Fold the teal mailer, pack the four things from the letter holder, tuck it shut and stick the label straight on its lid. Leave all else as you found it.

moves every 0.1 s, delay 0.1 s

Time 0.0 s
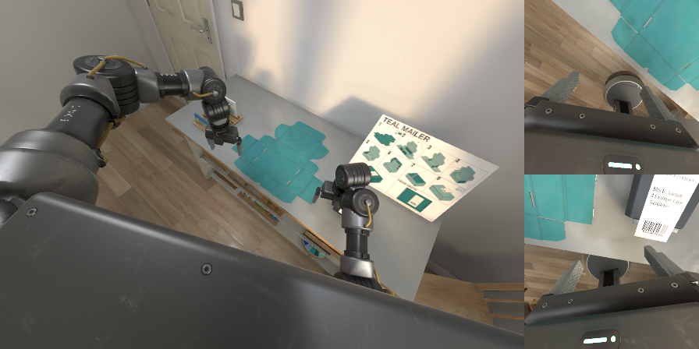C558 R566666322500600500597500474110e559633248 L464652376500600500596500474110e418558346 E516558

hold
B500500503
B500500510
B500500520
L498500500 B500500531
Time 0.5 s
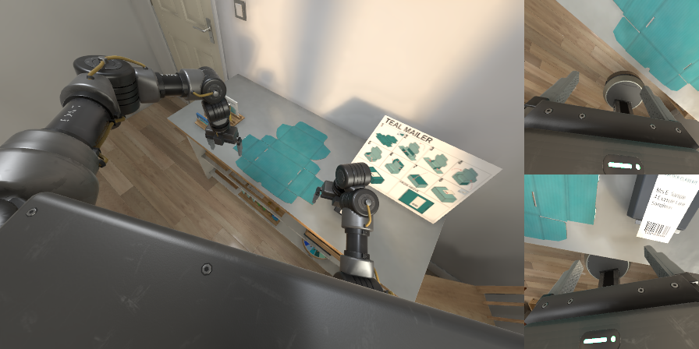C558 R566666322500600500597500474110e559633248 L464652376500600500596500474110e418558346 E516558

B500500540
R498499500 B500500549
L499500499 B500500557
R499500500 B500500565
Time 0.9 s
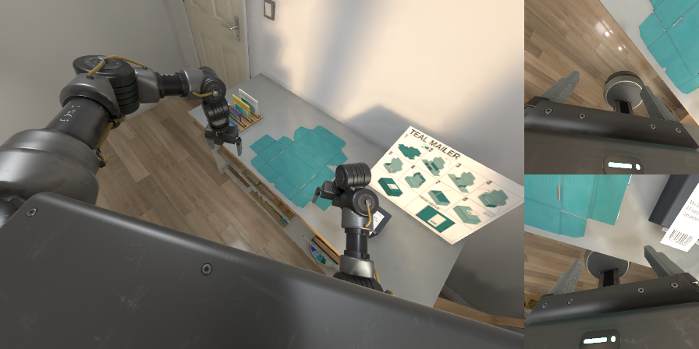C558 R566666322500600500597500474110e560633247 L464652376500600500596500474110e420558347 E516558

L499499499 B500500570
R499500500 B500500575
L499500500 B500500579
B500500582
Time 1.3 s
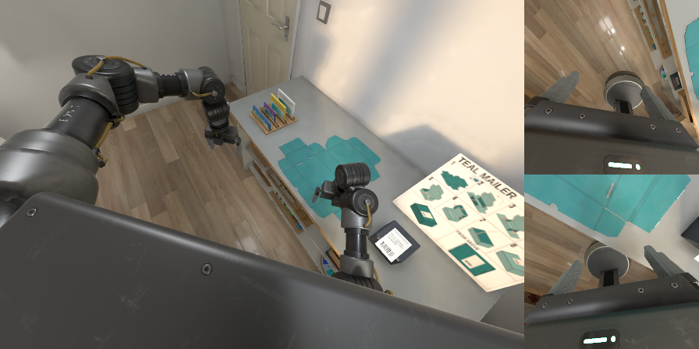C558 R566666322500600500597500474110e560633246 L463652376500600500596500474110e421558348 E516558

B500500583
B500500582
L500499499 B500500580
B500500579
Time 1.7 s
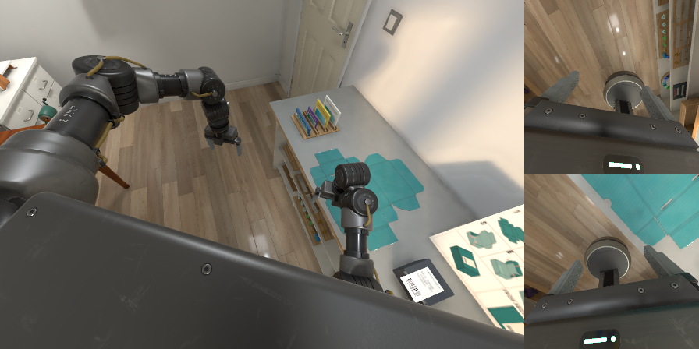C558 R566666322500600500597500474110e559633248 L463652376500600500596500474110e418558345 E516558

B500500574
B500500569
B500500562
B500500555
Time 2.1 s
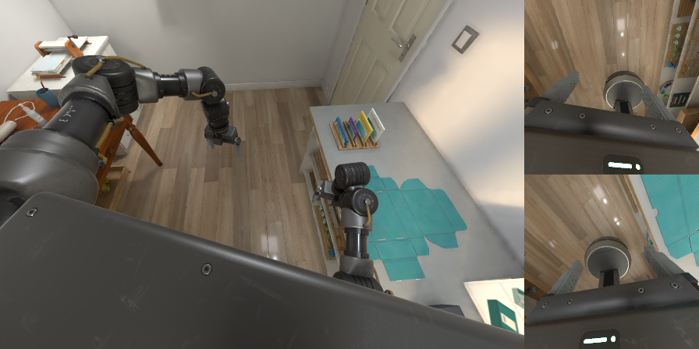C558 R566666322500600500597500474110e560633247 L463652376500600500596500474110e420558347 E516558

B500500546
L502500500 B500500538
R502500499 B500500528
L502500500 B500500517
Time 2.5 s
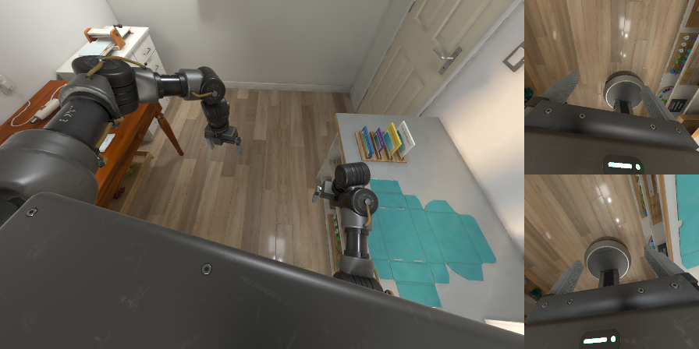C558 R566666322500600500597500474110e560633248 L463652376500600500596500474110e419558346 E516558

R502500499 L502499500 B500500508
B505500502
B514500499
B525500499
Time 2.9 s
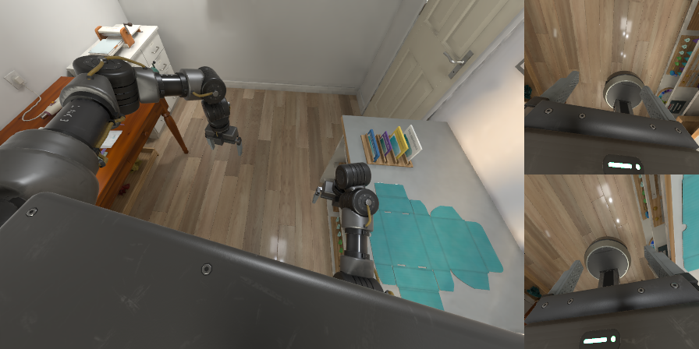C558 R566666322500600500597500474110e559633248 L464652376500600500596500474110e418558346 E516558

L501503504 B535500499
B544500499
B552500499
B559500500
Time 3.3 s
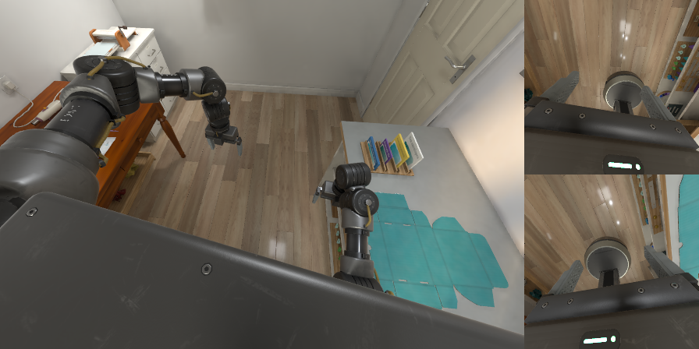C558 R566666322500600500597500474110e559633245 L464652376500600500596500474110e417558343 E516558

B564500500
B568500500
B569500499
B568500499
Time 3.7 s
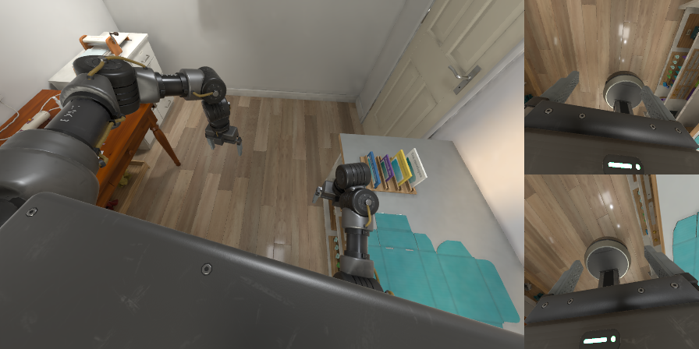C558 R566666322500600500597500474110e558633245 L464652376500600500596500474110e417558343 E516558

B566500499
B563500500
B558500500
B551500500
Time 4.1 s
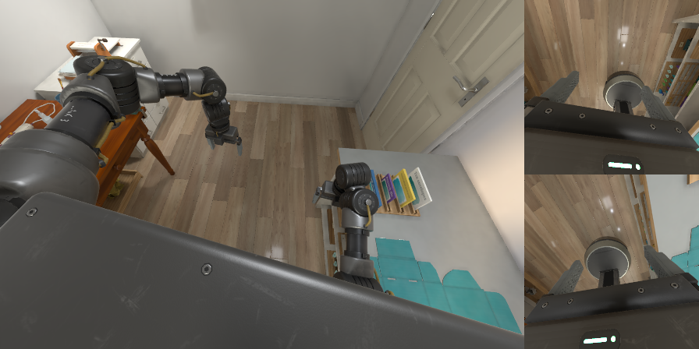C558 R566666322500600500597500474110e558633245 L464652376500600500596500474110e417558342 E516558

B542500500
B532500500
B522500500
B512500500
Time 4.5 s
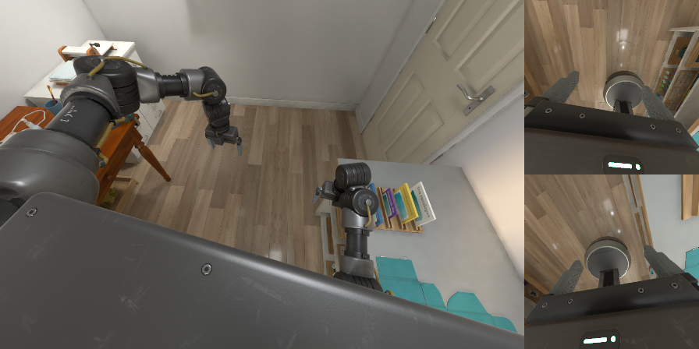C558 R566667321500600500597500474110e559633247 L464653375500600499596500474110e418558344 E516558

B504500498
B500500493
B499500485
B499500477
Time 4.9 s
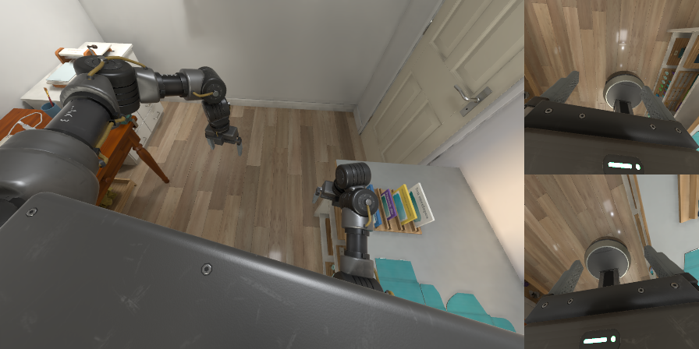C558 R566666322500600500597500474110e560633249 L464652376500600500596500474110e418558346 E516558

L502500501 B500500470
R502501500 B500500464
B500500457
L501499499 B500500451
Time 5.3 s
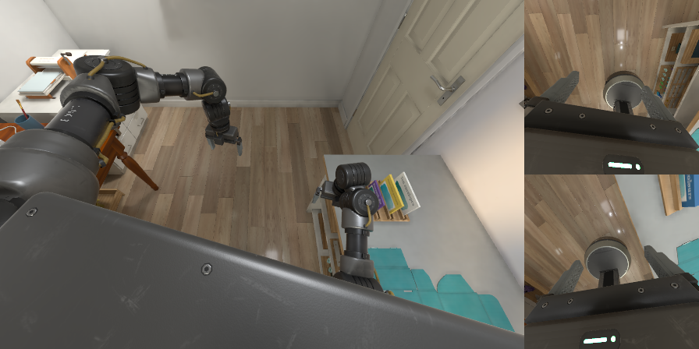C558 R566666322500600500597500474110e559633249 L464652376500600500596500474110e416558344 E516558

L501499499 B500500445
B500500439
R501500500 B500500434
L501500500 B500500429
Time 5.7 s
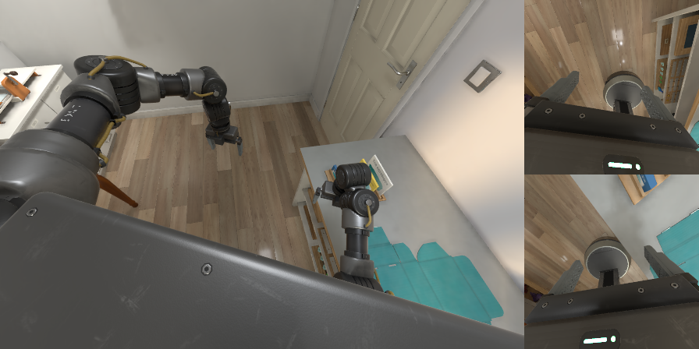C558 R566666322500600500597500474110e559633249 L464652376500600500596500474110e415558344 E516558

B500500426
R501499499 B500500423
B500500420
B500500416
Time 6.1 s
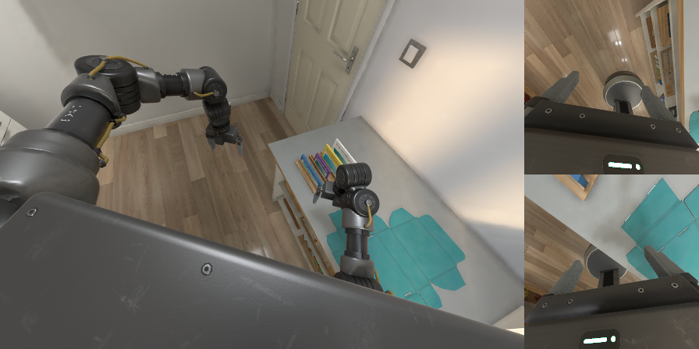C558 R566666322500600500597500474110e559633250 L464652376500600500596500474110e415558343 E516558

L501500500 B500500415
B500500414
B500500414
R500500499 B500500414
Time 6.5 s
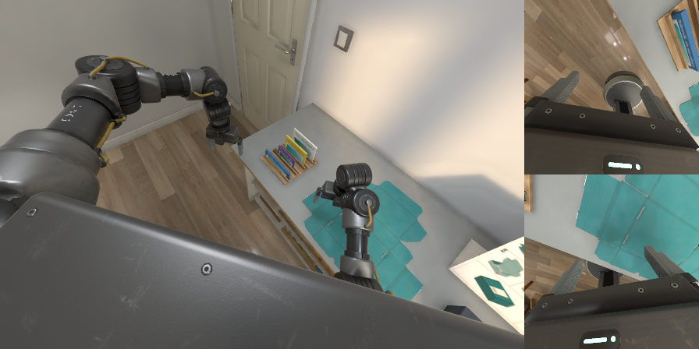C558 R566666322500600500597500474110e558633250 L464652376500600500596500474110e414558343 E516558

B500500415
B500500415
B500500418
B500500421
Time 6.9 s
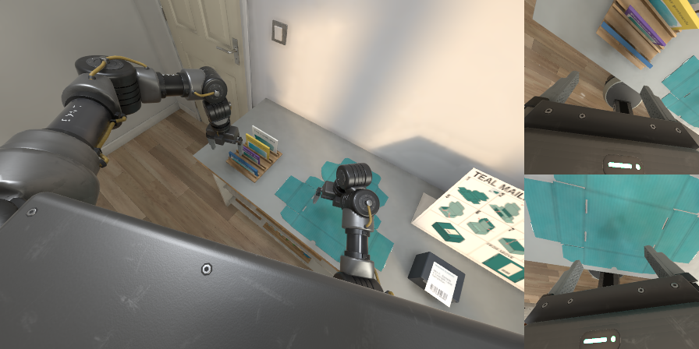C558 R566666321500600500597500474110e559633249 L464652376500600500596500474110e415558343 E516558

B500500424
B500500428
B500500433
B500500438
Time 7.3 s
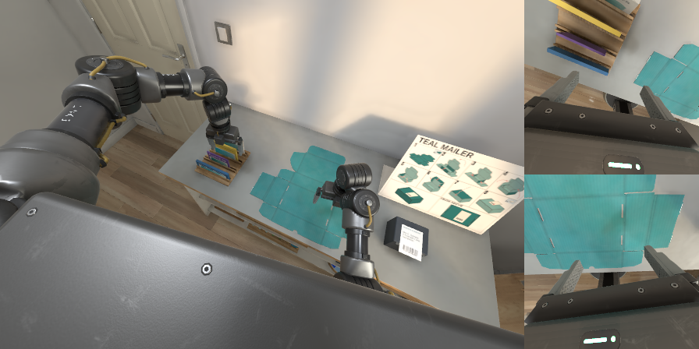C558 R566666321500600500597500474110e559633249 L464652376500600500596500474110e415558344 E516558

L499500499 B500500444
R499499500 B500500448
B500500456
L499499500 B500500462
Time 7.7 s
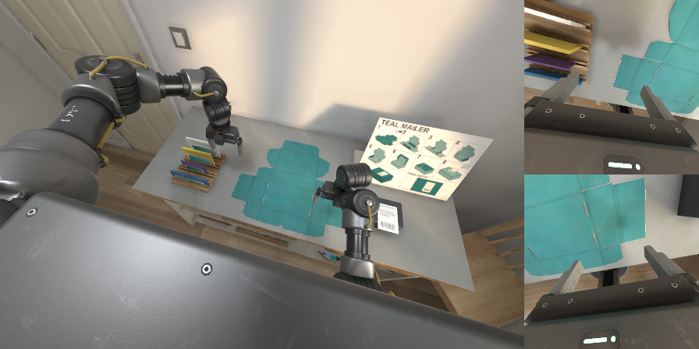C558 R566666322500600500597500474110e559633249 L464652376500600500596500474110e416558344 E516558

R499500500 B500500469
B500500476
L499500499 B500500483
R499500501 L498500499 B500500491
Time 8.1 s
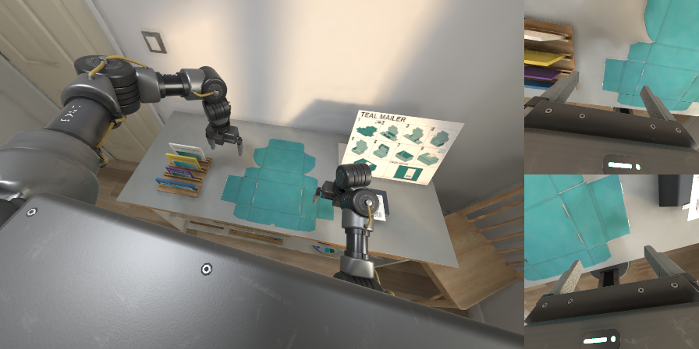C558 R566666322500600500597500474110e559633248 L464652376500600500596500474110e417558345 E516558

hold
hold
hold
L500500500
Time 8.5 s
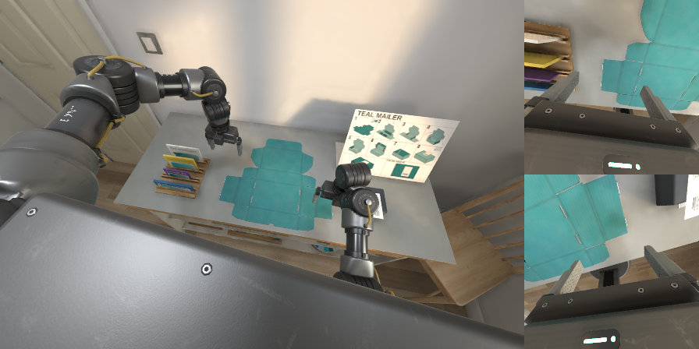C558 R566666322500600500597500474110e559633248 L464652376500600500596500474110e418558346 E516558

hold
hold
R500499501
R500496505502500499500
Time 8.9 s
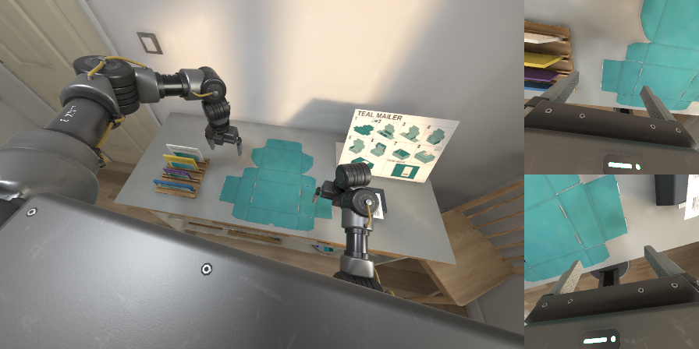C558 R566666322500600500597500474110e559633248 L464652376500600500596500474110e418558346 E516558

R500491513505499497500
R499483523509498495500
R497473534514497494500
R494464542519496493500
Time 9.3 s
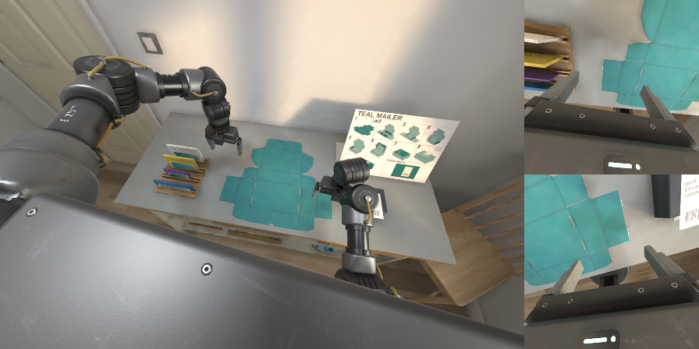C558 R566662328505600509597498475110e561633250 L464652376500600500596500474110e418558346 E516558

R489455549523495492500
R481445553526493492500e520489526
R472435555529490493500e520485531
R460428552531487495500e522481534
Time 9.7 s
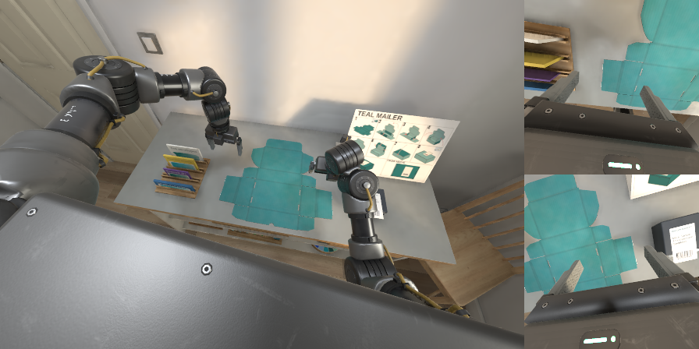C558 R560643348513591540598494482110e569629259 L464652376500600500596500474110e418558346 E516558

R447422546533483497500e526477536
R434420536533479499500e527472539
R423422522532474501500e527467540
R416429505528469501500e527462542
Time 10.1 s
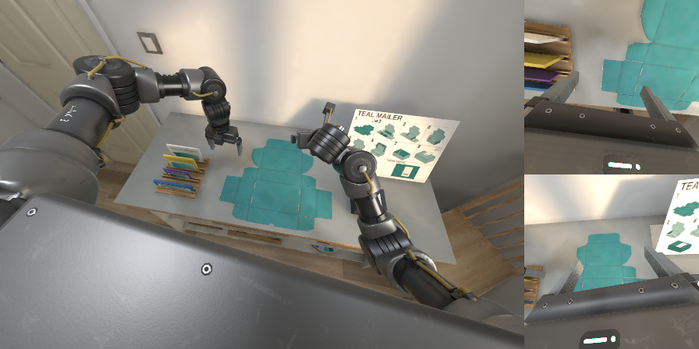C558 R538612364502564577600493503110e579620273 L464652376500600500596500474110e418558346 E516558

R414444486523466500500e527456540
R418464469516464499500e527452537
R429487455509463497500e528449534
R447509446502465493500e528445530
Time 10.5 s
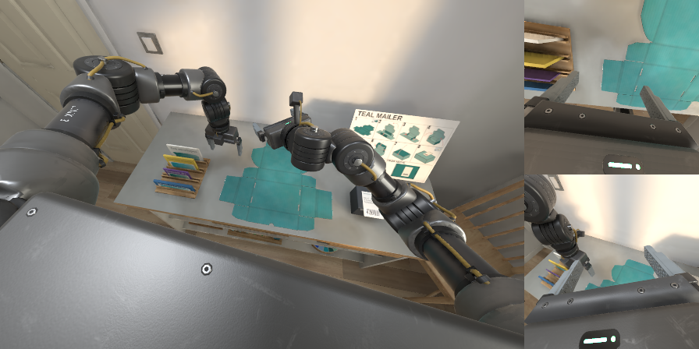C558 R506593358465540584589486544110e589603290 L464652376500600500596500474110e418558346 E516558

R468529442495468489500e527442527
R491543441489471486500e526439521
R512551442485476482500e525438519
R529549448483481480500e519438515
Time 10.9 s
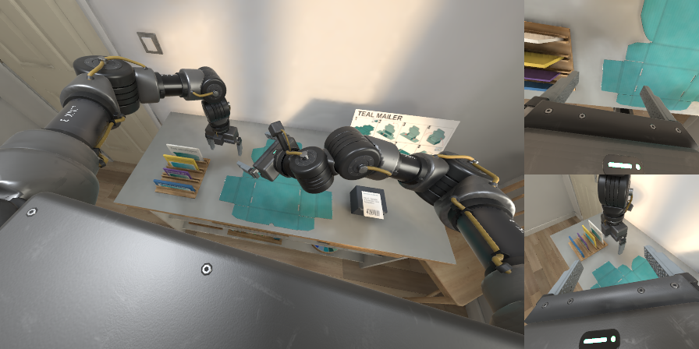C558 R495602338443550565565479573110e600581300 L464652376500600500596500474110e418558346 E516558

R538541457483486480500e514437513
R539531465485488480500e505439511
R534519473488489481500e498442511
R525508480491490483500e491446510
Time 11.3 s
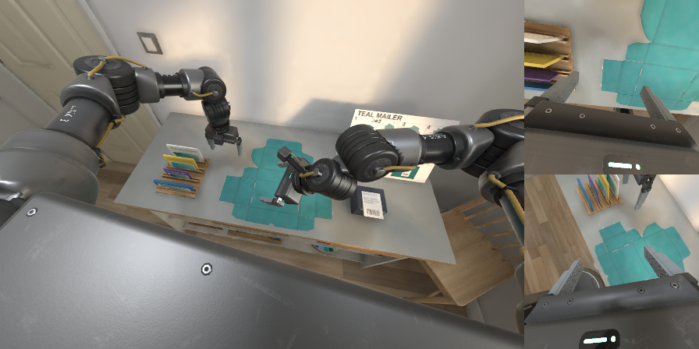C558 R509620319450578538540483590110e605558305 L464652376500600500596500474110e418558346 E516558

R517500486494490486500e486451510
R511496490496491488500e483455507
R507494493498492491500e484464505
R504493496499493493500e486470503
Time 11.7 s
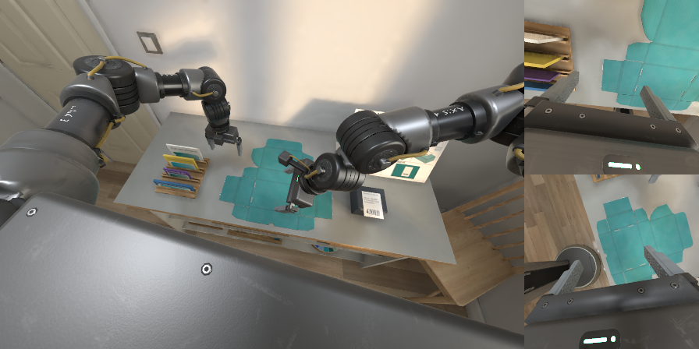C558 R516620314461588526526483595110e601539308 L464652376500600500596500474110e418558346 E516558

R503495496499494494500e489477502
R502497497499495496500e491484501
R501497499
R500499500500499499500
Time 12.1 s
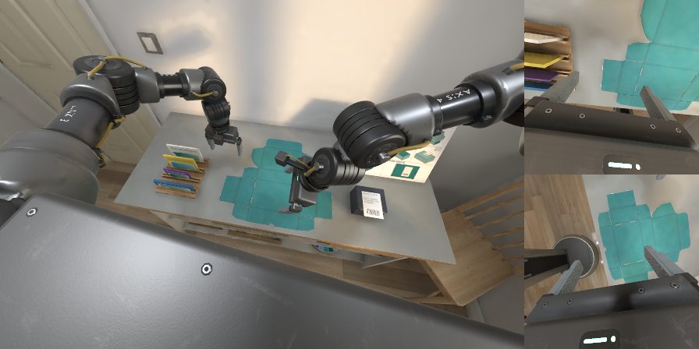C558 R517618313465591522517483597110e597530309 L464652376500600500596500474110e418558346 E516558

hold
hold
L502498499500501500460
L510492498502507497460
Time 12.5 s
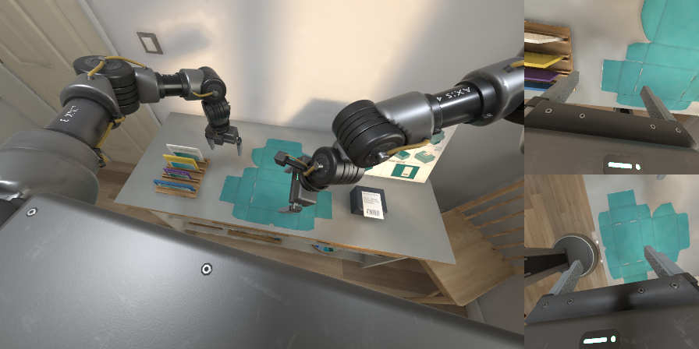C558 R517618313466591522517482597110e596529309 L464652376500600500596500474110e418558346 E516558

L520484497503514495460
L525480496504518493462
L527479494504519493500
L526479494504519493500
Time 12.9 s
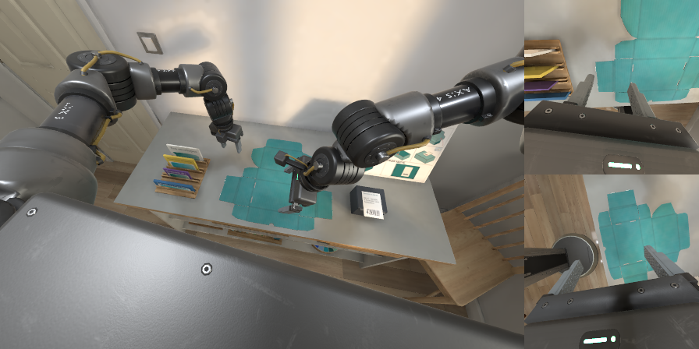C558 R517618313466591522517482597110e596529309 L470647375506600503591496459061e417556346 E516558

L526479495504519493500
L526479495504519493500
L526479495504519493500
L526478495504518493500
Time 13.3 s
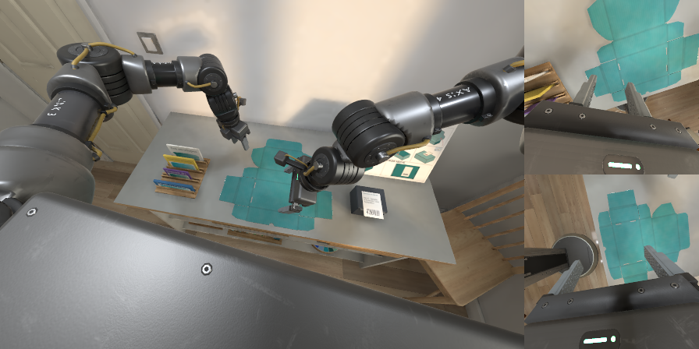C558 R517618313466591522517482597110e596529309 L482638372518598506574491434052e416552346 E516558

L526479494504519493500e501489501
L526479494505519493500e503488502
L526479494505519493500
L526479494504518493500
